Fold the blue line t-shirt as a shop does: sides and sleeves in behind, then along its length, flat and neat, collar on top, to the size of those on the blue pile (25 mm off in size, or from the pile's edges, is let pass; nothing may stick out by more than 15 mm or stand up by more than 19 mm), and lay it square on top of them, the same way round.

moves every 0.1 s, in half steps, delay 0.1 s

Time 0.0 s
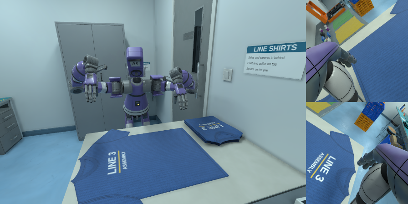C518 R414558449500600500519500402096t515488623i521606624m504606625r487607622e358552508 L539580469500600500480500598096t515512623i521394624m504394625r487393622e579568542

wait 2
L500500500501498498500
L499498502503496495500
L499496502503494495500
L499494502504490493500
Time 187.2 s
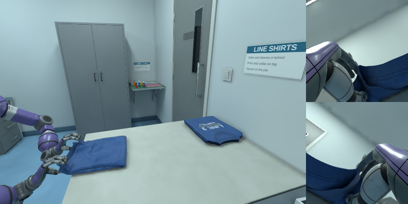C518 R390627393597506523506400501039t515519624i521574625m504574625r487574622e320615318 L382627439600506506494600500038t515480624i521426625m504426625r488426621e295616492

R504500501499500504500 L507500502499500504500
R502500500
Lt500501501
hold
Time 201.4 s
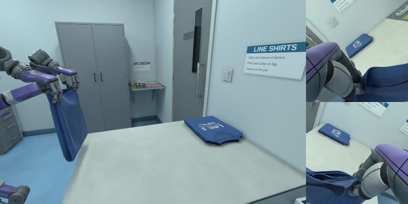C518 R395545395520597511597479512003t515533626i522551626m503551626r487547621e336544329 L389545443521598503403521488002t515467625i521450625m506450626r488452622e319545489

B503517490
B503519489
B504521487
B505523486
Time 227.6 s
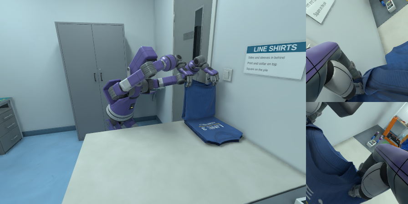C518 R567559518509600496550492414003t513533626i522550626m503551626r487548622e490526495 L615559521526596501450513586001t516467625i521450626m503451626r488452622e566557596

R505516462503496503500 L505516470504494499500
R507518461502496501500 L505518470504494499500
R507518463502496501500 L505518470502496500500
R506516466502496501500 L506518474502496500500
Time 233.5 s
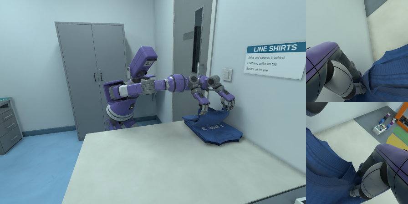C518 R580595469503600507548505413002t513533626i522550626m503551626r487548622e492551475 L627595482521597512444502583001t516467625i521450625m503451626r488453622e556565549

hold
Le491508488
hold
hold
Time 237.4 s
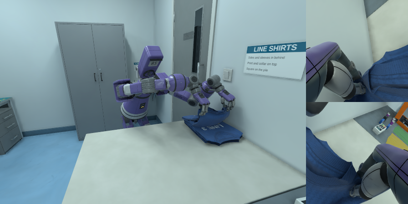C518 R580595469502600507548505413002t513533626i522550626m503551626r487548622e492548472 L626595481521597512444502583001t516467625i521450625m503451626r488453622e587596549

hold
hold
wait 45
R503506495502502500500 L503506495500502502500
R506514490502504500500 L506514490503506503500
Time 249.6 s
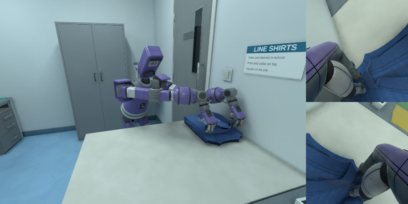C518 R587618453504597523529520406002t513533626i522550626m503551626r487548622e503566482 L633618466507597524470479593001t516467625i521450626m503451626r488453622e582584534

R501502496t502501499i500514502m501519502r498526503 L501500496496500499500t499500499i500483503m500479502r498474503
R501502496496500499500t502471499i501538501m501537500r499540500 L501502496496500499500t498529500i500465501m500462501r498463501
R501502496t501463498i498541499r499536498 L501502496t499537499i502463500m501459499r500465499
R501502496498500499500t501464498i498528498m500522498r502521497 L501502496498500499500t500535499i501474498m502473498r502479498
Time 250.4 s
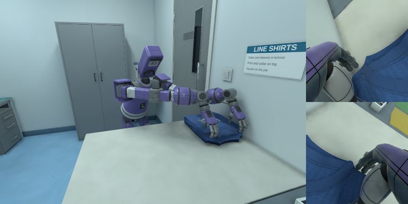C518 R587619452505598520529518406079t515499624i521593625m504593625r487594622e503566481 L634619464508597521469483594078t515500624i521407625m504407626r488407622e582586534

hold
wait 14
R500494500t500496500i500505500m500505500r500505500 L500496500t500505500i500494500m500495500r500494500
R500490498498498499500t500490500i500509500m500510500r500510500 L500494500t500511500i500489500m500489500r500489500
R498486499498496499500t500488499i500509500m500512500 L500490498498498499500t500511499i500489499m500488500r500488500
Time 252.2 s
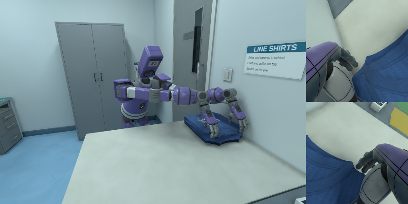C518 R587617452505598519530517406087t515496624i521598625m504598625r487599622e503566481 L634618464508597521469483594088t515505625i521401625m504402626r488401622e582585534

R495486497498494499500r500507500 L498490499498496499500i500493499r500492499
R493484498500494498500i500504499r500504500 L496488499498496499500
R491482498499494496500e479482474 L496484499497496497500
R489480498497494497500 L494480499t500501500
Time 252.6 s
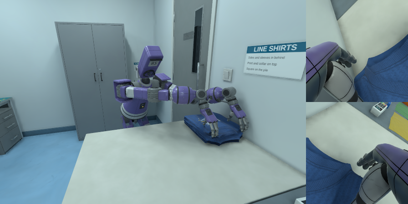C518 R586614451506598518534515407096t515488623i521604625m504606625r487606622e499563477 L633615464509598519466485593096t515511623i521394624m504394626r488393621e582587535

R487480497498494499500 L494480499498496499500
R485480496498494499500 L491478498497496497500
R480476495497494497500 L491476498497496497500
R478474495497492497500 L489472498497496497500
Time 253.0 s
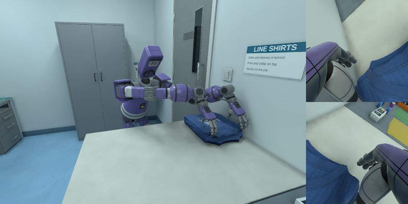C518 R583610450507598516538512408096t515487623i521605625m504606625r487606622e494560471 L632610464511598517464488592096t515512623i521394624m504394626r488393621e582587535

R476474496499492496500 L485470499498494499500
R470472495499486496500 L482468500501492496500
R461472493497478497500 L473464500502490493500
R447470492497474495500 L460460504502488493500
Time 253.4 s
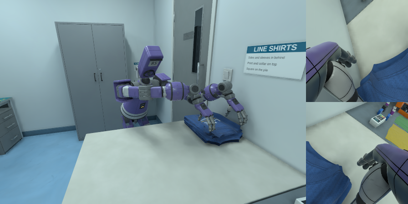C518 R578605449509598515546510412096t515487623i521605625m504606625r487606622e487557466 L629604464513598517459489591096t515512623i521394624m504394626r488393621e582587535

R432468490499472494500e411484448 L449456510504488493500
R419466487499472494500e398484453 L436452516505488495500e497502497
R412466486499472494500e393492458 L428448518505486495500
R410470487499472494500e393498466 L425450520504486493500
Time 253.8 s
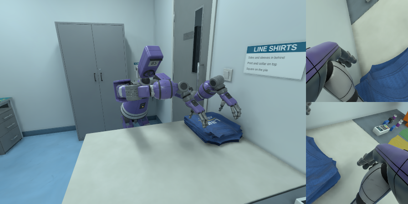C518 R563598447510598514563505422096t515487623i521605625m504606625r487606622e469554455 L617595466516597521450489586096t515512623i521394624m504394626r488393621e582588535

R408468487499470494500e391500475 L422444519504486493500e498482490
R420474491499472494500e407502484 L430448517505488495500e526444514
R432478492499476494500 L440454517505490497500e543410535
R439480494499476494500 L447458519508488498500e538392538
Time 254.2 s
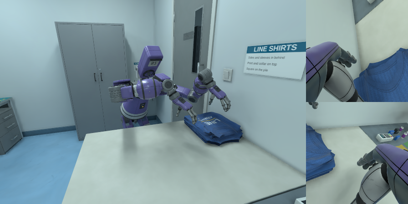C518 R543591445512598515579499438096t515487623i521605625m504606625r487606622e443554449 L600583470520595526441490580096t515512623i521394624m504394626r488393621e586578537

R435482495501474494500 L443456520510488500500e524378529
R434482500500472492500 L441452521511488502500e506380517
R437482503500472492500e459506502 L443450520511488503500e490388511
R442482506500474492500 L445452518511488502500e481398507
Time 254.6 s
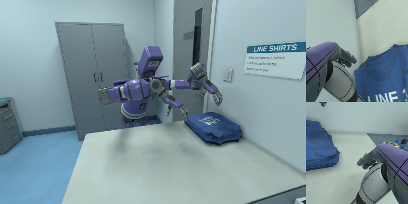C518 R530587444515598517589494455096t515487623i521605625m504606625r487606622e427557450 L588573475518592534435485574096t515512623i521394624m504394626r488393621e587554541

R440488508500474490500 L447456519511488502500e474406504
R443486510500476490500 L447454517511490502500e468412504
R449488510501478494500 L451456518508490500500e466422502
R455490511501478494500 L455460517508490500500e464430503
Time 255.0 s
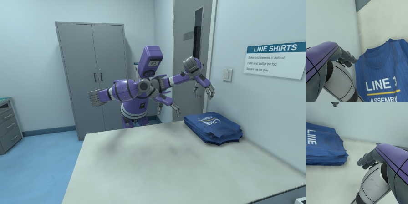C518 R518584447518597519595488472096t515487623i521605625m504606625r487606622e415560452 L577563479515589543429480567096t515512623i521394624m504394626r488393621e581535542

R457492510501480494500 L458462514508492500500e463440501
R459492510501482494500 L460464514506494501500e463446501
R465494509501484496500 L464470513506494501500e466452502
R475496508501488498500 L473478509e474464502
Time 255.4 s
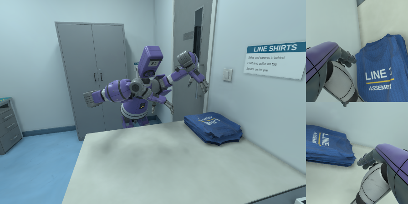C518 R510582449520596521597483485096t515487623i521605625m504606625r487606622e407563455 L568556483512587548425476562096t515512623i521394624m504394626r488393621e573523542

R489498505500494498500 L488490503502498500500
R498500500500498500500 L498498500
hold
hold
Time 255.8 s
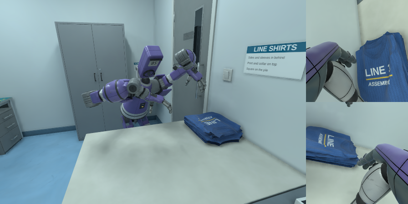C518 R508582449520596522598483488096t515487623i521605625m504606625r487606622e406563456 L567555483512586549425476561096t515512623i521394624m504394626r488393621e572521542

Rt505503501i500503499m500501500
Rt532522502i501509496m500508499r500503499
Rt556552490i503525486m500520496r499513495
Rt555580470i505533477m500538484r497525488
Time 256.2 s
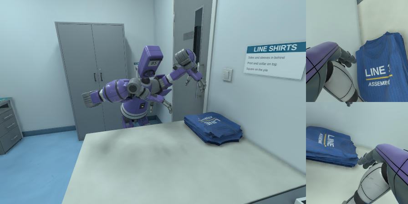C518 R508582449520596522598483488096t533497625i522609623m504611625r487608621e406563456 L566555483512586549425476561096t515512623i521394624m504394626r488393621e572521542

Rt521590454i504529478m501537480r496528484
Rt487571459m501522486r496525482
Rm501510491
Rt486514492i501505495m500504495r499507492
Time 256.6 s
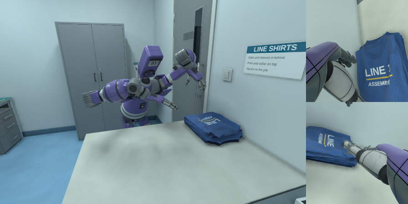C518 R508582449520596522598483488034t567594580i526638603m505649607r483640603e406563456 L566555483512586549425476561096t515512623i521394624m504394626r488393621e572521542

Rt493505498
R510506508r500501498
R528518522496498499500i500500499m500501499r500501499
R546528536493496498500t499501499i500500499
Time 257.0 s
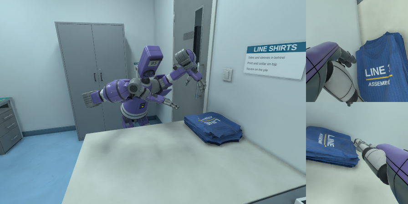C518 R510583450520596522598483488029t557603575i526642600m504653602r482644598e406563455 L566555483512586549425476561096t515512623i521394624m504394626r488393621e572521542

R554534542493496498500t499501499
R559540549493494498500i501504495
R564542550493494496500
R566542552491494496500e558502484
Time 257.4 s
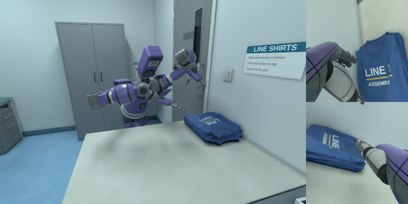C518 R521591460520596517598480493027t556604574i526640602m504653602r482645597e414565452 L566555483512586549425476561096t515512623i521394624m504394626r488393621e572521542

R566544552491494496500t501500500
R566544552491494496500i500503496
R566546550489494497500
R560544545488494495500
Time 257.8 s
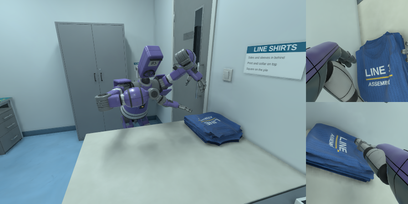C518 R536600470522597512598478499028t556604574i527640601m504653602r482645597e427566449 L566555483512586549425476561096t515512623i521394624m504394626r488393621e572521542

R558542542488492495500
R549542533488492495500t499500500
R543538523488494495500e546516501
R535536516491494496500
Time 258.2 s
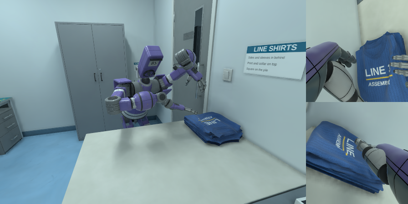C518 R548610479525597504596475507028t555604574i526640601m504653602r482645597e442572448 L567555483512586549425476561096t515512623i521394624m504394626r488393621e572521542

R529532509495494497500
R524532504500496498500
R521532503500496498500
R521530501500496498500
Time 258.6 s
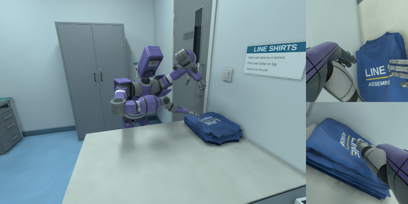C518 R553616480526596503596474510028t555604574i526640601m504653602r482645597e447575449 L566555483512586549425476561096t515512623i521394624m504394626r488393621e572521542

R519526502500496498500
R517524502501496498500
R515522501501496498500
R510520500
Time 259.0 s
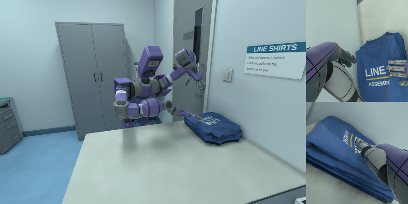C518 R557622480527596504595472513028t555604574i526641601m504653602r482645597e450579450 L567555483512586549425476561096t515512623i521394624m504394626r488393621e572521542

R508516500500498498500
R508514500500496498500
R506514499
R503510497500498500500
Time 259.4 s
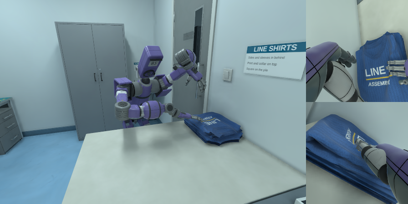C518 R559625480529596505594471515028t555604574i526641601m504653602r482645597e452581450 L566555483512586549425476561096t515512623i521394624m504394626r488393621e572521542

R501508498
R501504498500498498500
hold
R500500498500500500500
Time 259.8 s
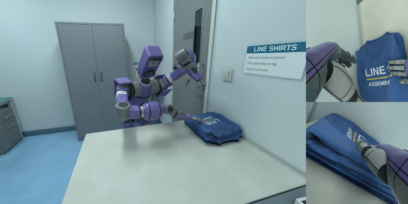C518 R560626480529596505594471517028t555604574i526641601m504653602r482645597e452582450 L566555483512586549425476561096t515512623i521394624m504394626r488393621e572521542

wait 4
R500502500
R498506499
R496508499
R496508499
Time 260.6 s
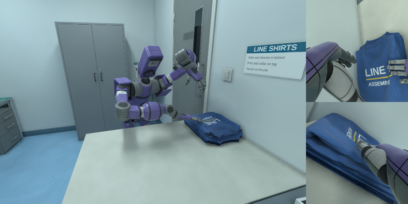C518 R559627480529596505594471517028t555604574i526641601m504653602r482645597e451582450 L567555483512586549425476561096t515512623i521394624m504394626r488393621e572521542

R496508499
R496510499
R494510499
R492510500
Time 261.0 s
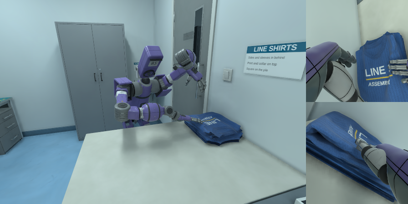C518 R558629479529596505594471517028t555604574i526641601m504653602r482645597e451583450 L567555483512586549425476561096t515512623i521394624m504394626r488393621e572521542

R491508498
R491508498
R491508496
R489508497
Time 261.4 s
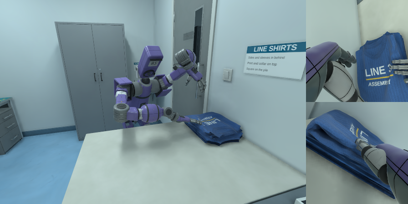C518 R556631479529596505594471517028t555604574i526641600m504653602r482645597e449584450 L567555483512586549425476561096t515512623i521394624m504394626r488393621e572521542

R489508497i500499500
R489508498
R491508498i500503496
R491508496
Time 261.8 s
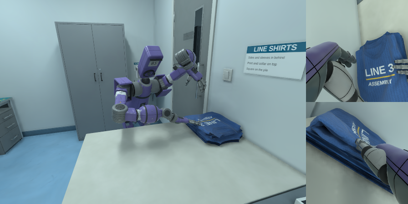C518 R554632479529596505594471517027t555604574i526638603m505653602r482645597e446585450 L567555483512586549425476561096t515512623i521394624m504394626r488393621e572521542

R491506496i501506492
R491504498i501505493
Ri501501497e498494499
Ri501502496
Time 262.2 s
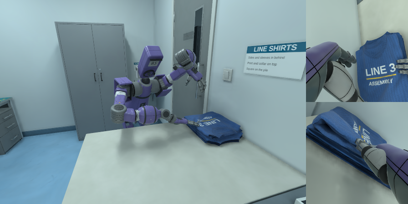C518 R553633478529596505594471517029t555604574i526642599m505654601r482645597e445585450 L566555483512586549425476561096t515512623i521394624m504394626r488393621e572521542

Ri501502496
Ri500502495
Ri500503494
Ri500504492
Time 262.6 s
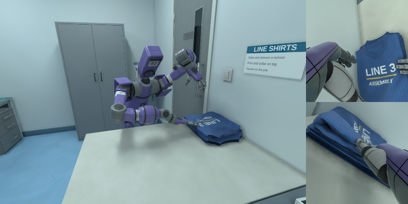C518 R553633478529596505594471517030t555604574i527643598m505654601r482645597e445585450 L567555483512586549425476561096t515512623i521394624m504394626r488393621e572521542

Ri500501499
Ri500498504
Ri500498504
Ri500499503
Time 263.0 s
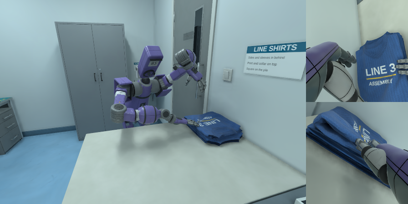C518 R553633478529596505594471517030t555604574i527644595m505654601r482645597e445585450 L567555483512586549425476561096t515512623i521394624m504394626r488393621e572521542

hold
R500502500
R502504500
R502506500
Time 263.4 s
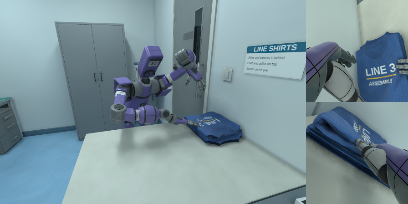C518 R553633478529596505594471517030t555604574i527644597m505654601r482645597e445585450 L567555483512586549425476561096t515512623i521394624m504394626r488393621e572521542

R500508500
R500508500
R500506500
R500506500
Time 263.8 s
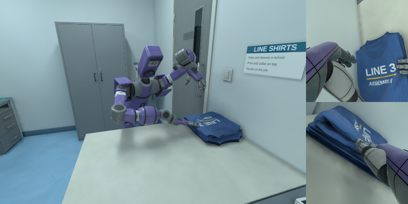C518 R553635478529596505594470517030t555604574i527644597m505654601r482645597e445585450 L566555483512586549425476561096t515512623i521394624m504394626r488393621e572521542

R498506499i500499500
R495506497m499499501
Ri500499499m499499502
R495504497i500499500m499498502
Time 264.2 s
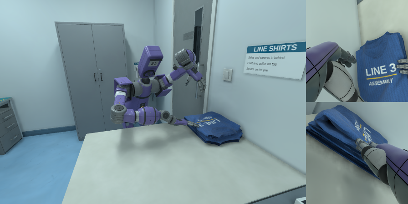C518 R552636478530595505594470517030t555604574i527644596m505655600r482645597e445586450 L566555483512586549425476561096t515512623i521394624m504394626r488393621e572521542

R493504496m499498503
R493504496i500499502m499497503r500499502
R493502496
R493502496i500498503r500498502
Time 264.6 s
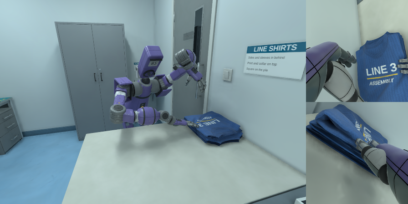C518 R552636477530595505594470517031t555604574i527644595m504655600r483646596e444586450 L567555483512586549425476561096t515512623i521394624m504394626r488393621e572521542

Rm500496504r499499501
Ri500499502
R498502499r499498501
hold
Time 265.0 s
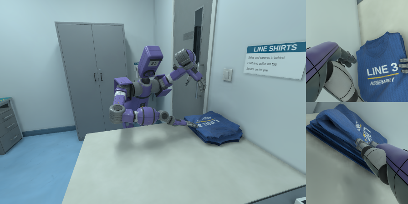C518 R551636477530595505594470517030t555604574i527643597m504654601r482646597e443586450 L567555483512586549425476561096t515512623i521394624m504394626r488393621e572521542

hold
Rr500499501
R500504498
Rm499497504
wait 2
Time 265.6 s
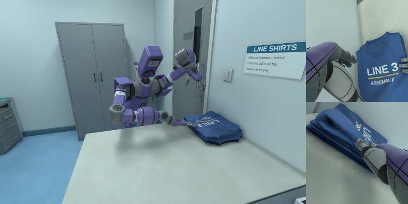C518 R551636477530595505594470517030t555604574i527643597m504654601r482644597e443586450 L566555483512586549425476561096t515512623i521394624m504394626r488393621e572521542

hold
R498498499
R498492500i500499500r500500502
R500484500501500504500
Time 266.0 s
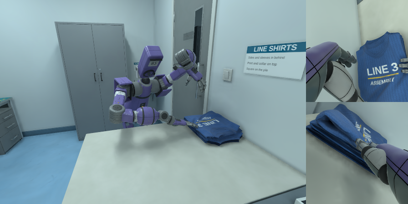C518 R550635477529595505594470517029t555604574i527643598m504653603r482644598e442585450 L567555483512586549425476561096t515512623i521394624m504394626r488393621e572521542

R502476500499500504500m500497503r500500501
R502470500499502504500m500498502r500500499
R504466501i500501500m500499500
R508462500500504502500m500502497
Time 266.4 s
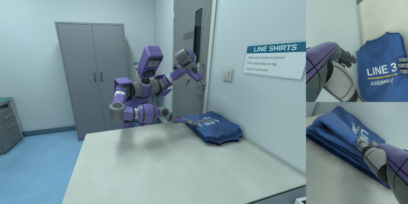C518 R551629477527596505595473516028t555604574i527643597m504650605r482644598e444581449 L566555483512586549425476561096t515512623i521394624m504394626r488393621e572521542

R515460501m500503497
R517462502500504502500e518474498
R516468500e516476498
R510480500e512484499
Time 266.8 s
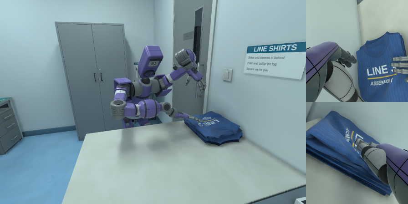C518 R554621477526597504596474513030t555604574i527643597m504653602r482645597e447577449 L567555483512586549425476561096t515512623i521394624m504394626r488393621e572521542

hold
hold
hold
B501502500
B503508500
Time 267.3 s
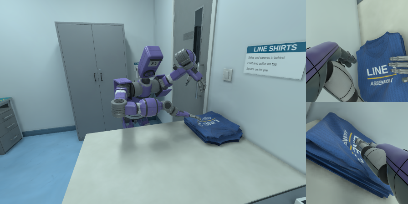C518 R554620477526596504596474514029t555604574i527643597m504653602r482645597e448576449 L566555483512586549425476561096t515512623i521394624m504394626r488393621e572522542

B506517501
B509525501
B511529501
B512529501
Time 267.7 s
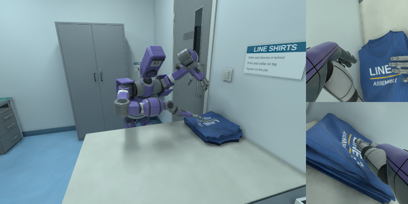C518 R562620479526596504595474514029t555604574i527643597m504653602r482645597e457576451 L575554485512586549425476561096t515512623i521394624m504394626r488393621e582522545

B510525501
B507518501
B504510500
hold
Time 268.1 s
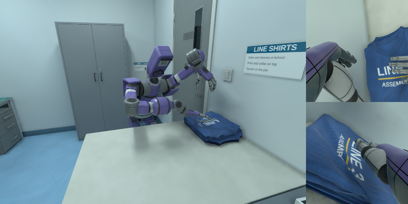C518 R573621481526597504596474514029t555604574i527643597m504653602r482645597e467576453 L586555488512586549424476561096t515512623i521394624m504394626r488393621e591522547

hold
hold
hold
hold
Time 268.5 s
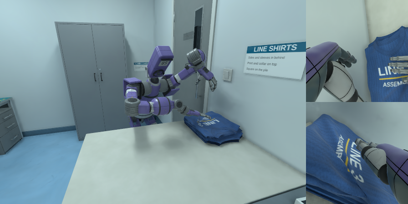C518 R573620481526596504595474514029t555604574i527643597m504653602r482645597e466576453 L585555487512586549425476561096t515512623i521394624m504394626r488393621e590522546

hold
hold
R520500497500504500500
R542500494500506500500
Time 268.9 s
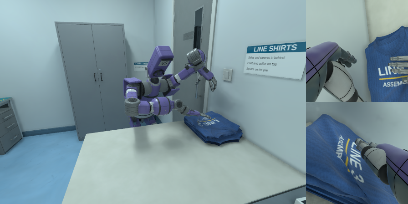C518 R575620481526596504596474513029t555604574i527643597m504653602r482645597e468576453 L585555487512586549424476561096t515512623i521394624m504394626r488393621e590522546

R556502493499508502500
R562504491499510502500
R567504490500512500500
R567508490500512500500
